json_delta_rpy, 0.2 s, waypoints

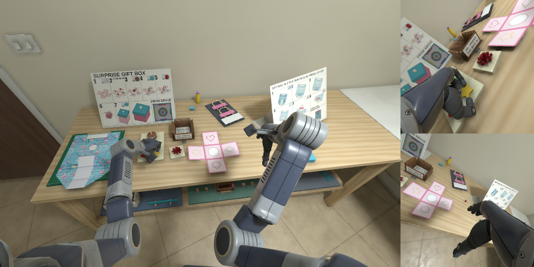R 500 -191 1000, 1 1 -100, 100 -5 1, 96, tips 15 -12 123, 21 106 124, 4 106 125, -13 107 122, -28 104 102. L 617 253 770, 8 -3 -100, -94 32 -8, 20, tips 17 -23 107, 17 -71 108, 6 -44 66, -10 -40 58, -21 -39 53. Base. Camera 114 5 1472, 69 4 -73, 5 -100 0

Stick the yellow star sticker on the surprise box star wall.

{"right": {"position": {"x": -0.2, "y": -0.1, "z": 0.1}, "rotation": {"roll": 0.0, "pitch": -0.1, "yaw": 0.0}}, "left": {"position": {"x": 0.4, "y": -1.8, "z": 10.1}, "rotation": {"roll": -0.9, "pitch": -3.0, "yaw": 0.3}, "grip": 0.05, "thumb": {"thumb_x": 0.4, "thumb_y": -6.5, "thumb_z": -2.2}, "index": {"index_x": 1.1, "index_y": 7.1, "index_z": -2.4}, "middle": {"middle_x": 0.0, "middle_y": 0.0, "middle_z": -2.1}, "ring": {"ring_x": 0.0, "ring_y": -1.0, "ring_z": -1.5}, "little": {"little_x": 0.1, "little_y": -1.0, "little_z": -1.4}}}
